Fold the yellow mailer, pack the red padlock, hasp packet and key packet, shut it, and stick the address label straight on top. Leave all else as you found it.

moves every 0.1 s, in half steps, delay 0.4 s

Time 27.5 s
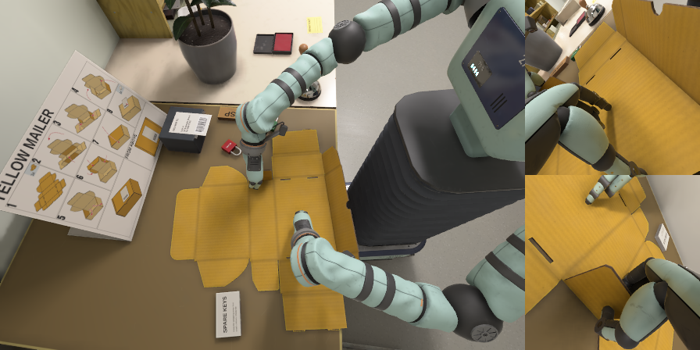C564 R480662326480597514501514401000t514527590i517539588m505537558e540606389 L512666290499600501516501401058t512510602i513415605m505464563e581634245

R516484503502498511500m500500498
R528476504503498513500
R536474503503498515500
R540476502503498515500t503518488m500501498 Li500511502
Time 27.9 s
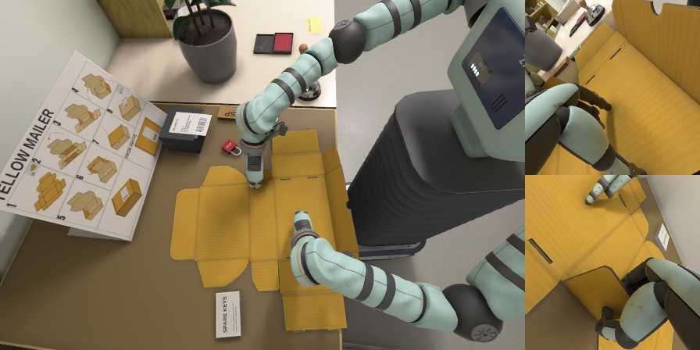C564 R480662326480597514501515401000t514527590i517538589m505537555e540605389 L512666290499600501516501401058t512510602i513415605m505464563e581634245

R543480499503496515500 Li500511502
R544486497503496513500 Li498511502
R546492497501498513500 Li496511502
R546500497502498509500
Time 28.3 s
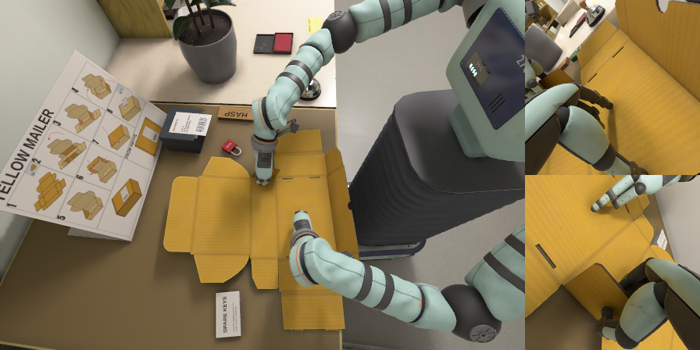C564 R485658327469594516500517402000t514527591i517538590m505537554e539607400 L512666291500600502515502401058t513510602i516415605m505464563e581634245

R544508497503498505500 Li494510501
R531512498i504484484
Ri504485485 Lt501496501i493509501
Li493509501
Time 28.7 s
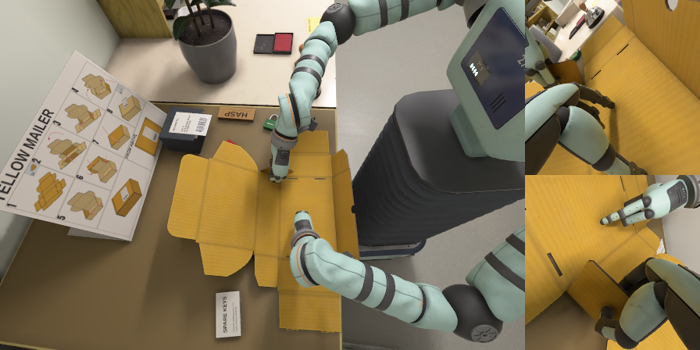C564 R494655328458589517500519402000t515527591i517538590m505538552e539607408 L512666291500600502515502401057t512510602i519417606m505464563e581634245

R500514498 Li493509501
Lt503496501i493509501
hold
hold
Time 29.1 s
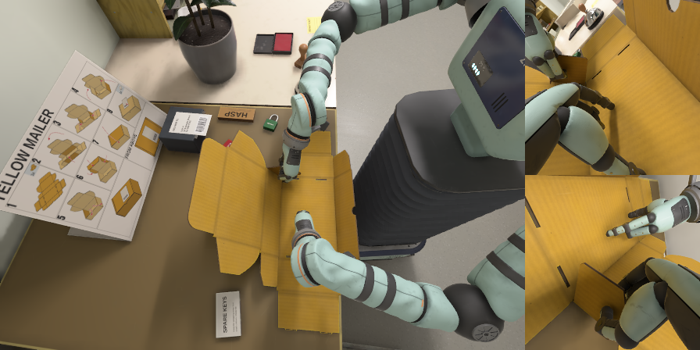C564 R499655328456588518500520402000t515527591i517539591m505538552e539608411 L513666291500600502514502401056t511510602i517417606m505464563e581634245

R508510500500506498500 Lt504497500i494509500
R520508502500518498500e499500504
R529510500500518498500 Li494508500
R531516498502510498500 Lt504497501
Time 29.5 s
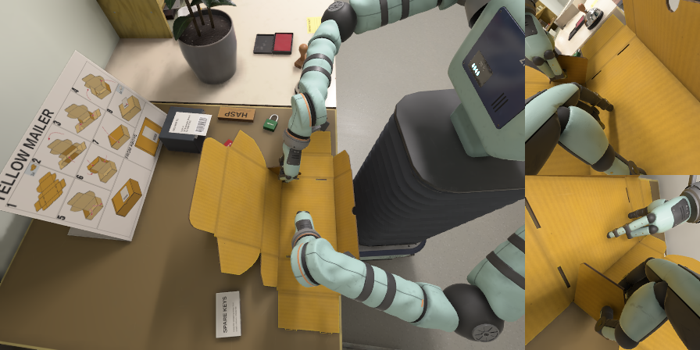C564 R499655328457588518500520402000t515527591i517539591m505538552e539608411 L513666291500600502514502401056t511509603i514418606m505464563e581634245

R527522497 Li495509501
R518526500503500496500
R510524500 Li498509501
hold
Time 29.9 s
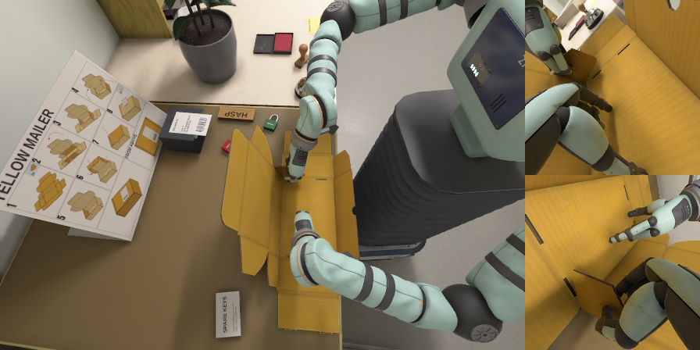C564 R504656328459588522490520403000t515527590i517539591m505538552e539608411 L512666291500600502514502401056t513509602i512418605m505464563e580634245

hold
Li500508501
hold
hold
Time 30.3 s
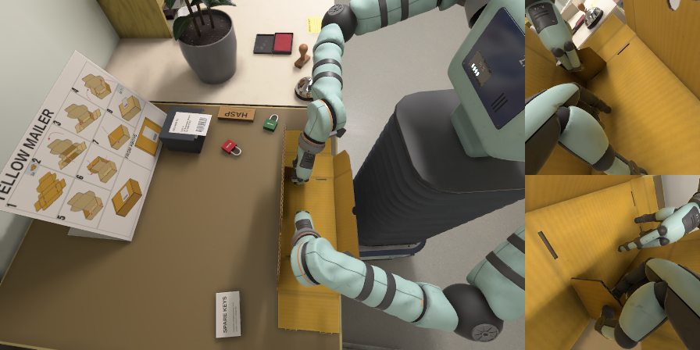C564 R507659328459588523489521403000t515527590i517539590m505538552e540610411 L513666291499600502514502401056t512509603i510418605m505464563e580634245

Li501508502
hold
hold
Lt504497500i501508501
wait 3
Li501508502
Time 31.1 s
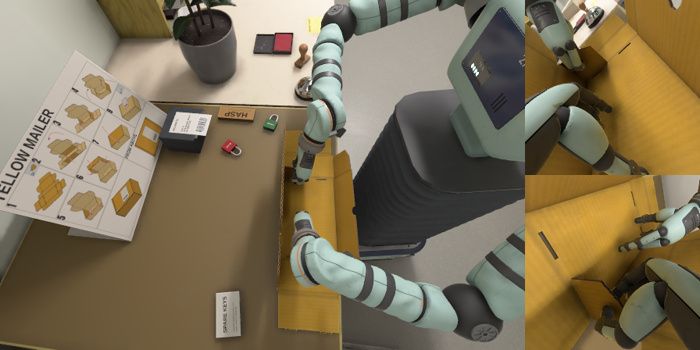C564 R507659328459588523489521403000t515527590i517539590m505538552e540610411 L512666291499600502515502401056t513509603i512418605m505464563e580634245

Lt503497501
hold
hold
Li502508501
hold
Lt502497500i502507501
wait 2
Li501508502
hold
